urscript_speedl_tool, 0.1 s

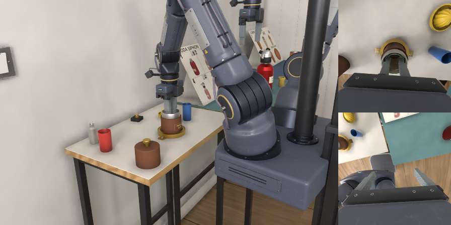R 321 142 1229, 0 100 0, 69 0 73, 110. L -8 381 1042, 0 100 0, 58 0 82, 23. Base. Camera 1277, -1 34 94, 100 4 0

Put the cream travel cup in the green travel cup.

speedl(in_tool([0.000, 0.000, 0.000, 0.00, 0.00, 0.00]), a=5) # right
rq_move(0) # right
speedl(in_tool([-0.001, 0.002, 0.004, 0.00, 0.00, 0.00]), a=5) # left
rq_move(224) # left
set_base([0.000, 0.000, 0.00])
